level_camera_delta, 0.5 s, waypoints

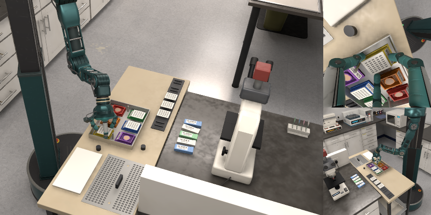R -168 1215 1185, 0 100 1, -24 -1 97, 65, tips 0 -41 153, 35 20 152, -36 21 153. Base. Camera 2136, 5 66 75, 100 -8 0

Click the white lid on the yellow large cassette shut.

R502485500500500500488t500509500i494497501m507495500 B500500500
